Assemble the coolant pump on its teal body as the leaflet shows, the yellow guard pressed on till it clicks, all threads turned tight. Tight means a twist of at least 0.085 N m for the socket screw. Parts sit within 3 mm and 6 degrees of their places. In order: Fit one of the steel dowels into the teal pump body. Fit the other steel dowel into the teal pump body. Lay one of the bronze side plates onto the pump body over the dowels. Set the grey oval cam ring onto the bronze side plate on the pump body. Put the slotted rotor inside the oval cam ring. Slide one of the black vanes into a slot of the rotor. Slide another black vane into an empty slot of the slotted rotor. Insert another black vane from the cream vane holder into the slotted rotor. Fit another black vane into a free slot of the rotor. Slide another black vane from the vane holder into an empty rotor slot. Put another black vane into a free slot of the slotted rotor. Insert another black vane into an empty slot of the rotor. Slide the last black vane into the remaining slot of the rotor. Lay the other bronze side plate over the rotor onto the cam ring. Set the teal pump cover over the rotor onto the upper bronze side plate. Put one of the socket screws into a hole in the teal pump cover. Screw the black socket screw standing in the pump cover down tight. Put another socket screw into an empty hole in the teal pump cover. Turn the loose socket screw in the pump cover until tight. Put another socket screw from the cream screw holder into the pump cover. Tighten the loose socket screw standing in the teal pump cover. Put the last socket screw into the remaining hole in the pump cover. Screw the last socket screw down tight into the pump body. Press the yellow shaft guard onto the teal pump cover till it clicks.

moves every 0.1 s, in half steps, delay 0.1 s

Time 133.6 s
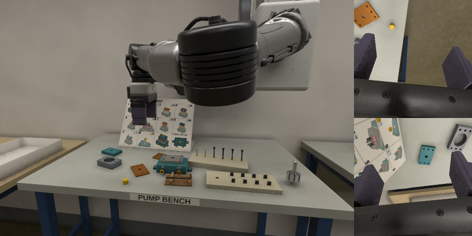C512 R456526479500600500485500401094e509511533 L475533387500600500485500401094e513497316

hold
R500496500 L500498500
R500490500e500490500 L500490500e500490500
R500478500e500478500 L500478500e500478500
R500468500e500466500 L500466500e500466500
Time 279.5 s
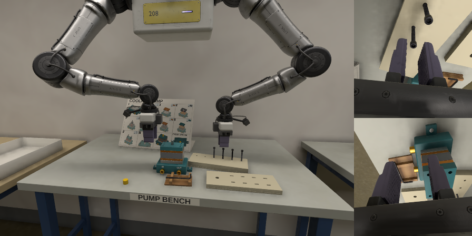C512 R467562424501600500511500599034e386490414 L550575445500600500495500400020e617489421

R393504464502496500500e421434504
R394504462500496502500e426432507
R394506462500496502500e433434515
R397510465500496500500e440438519
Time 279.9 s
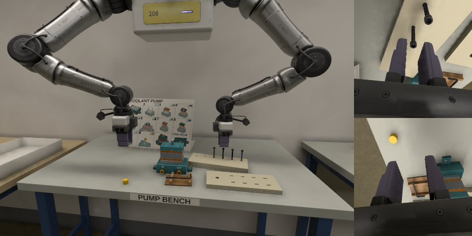C512 R443563416500600500508500600034e370475417 L550575445500600500495500400020e617489421

R403512467500496500500e452446519
R424518474500496500500e468462513
R448522484500496500500
R475516492
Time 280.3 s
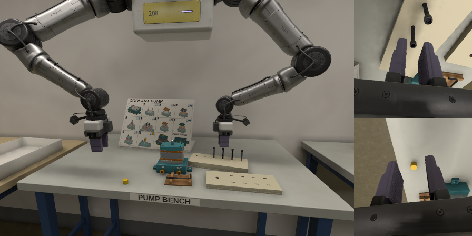C512 R425566410500600500505500600034e363467420 L550575445500600500495500400020e617489421

hold
hold
hold
hold
L500510500
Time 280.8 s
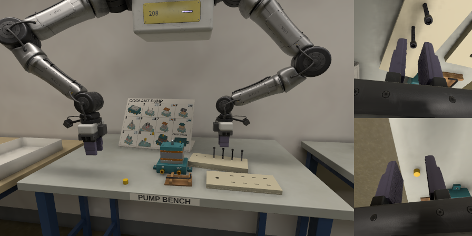C512 R423568410500600500504500600034e363467420 L550575445500600500495500400020e617489421

L500518498
L500520500
L500516500
hold
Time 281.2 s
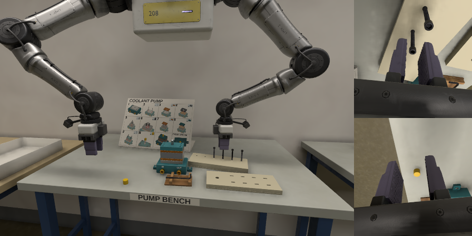C512 R423568410500600500504500600034e363467420 L550579445500600500495500400020e615490421

hold
L500500500500500500480
Le497502493
hold
hold
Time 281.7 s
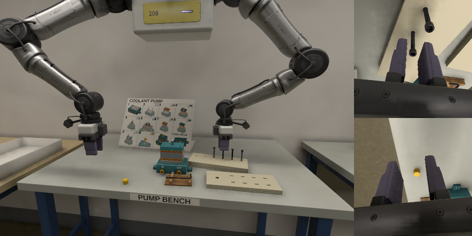C512 R423568410500600500504500600034e363467420 L550579445500600500495500400011e615490420

hold
hold
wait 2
L500488500
L500474500
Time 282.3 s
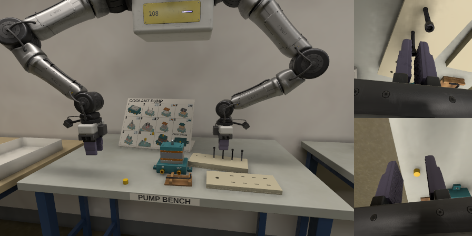C512 R423568410500600500504500600034e363467420 L550579445500600500495500400008e615490420

L500464500
L498458500500498500500
L484458496500486500500
L466460494500472500500
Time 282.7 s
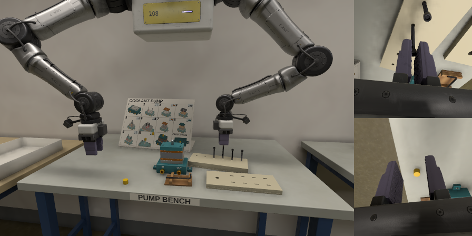C512 R423568410500600500504500600034e363467420 L550571445500600500497500400008e618487420

L448462492500466500500
L441464490500466500500
L437468487500466500500e464530504
L435470487500466500500e460532505
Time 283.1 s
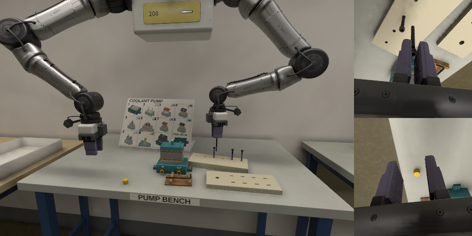C512 R423568410500600500504500600034e363467420 L539563443500600500521500402008e613492422

L435472487500466500500e456534510
L435472489500466500500e454536514
L435472487500466500500e449536515
L435474487500464500500e447534516
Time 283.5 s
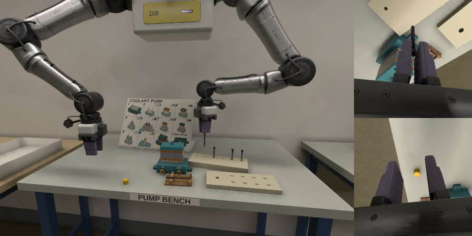C512 R423568410500600500504500600034e363467420 L525557440500600500546500411008e603500425

L433474488500464500500
L435476489498466500500
L441482488498466500500
L449488490500466500500
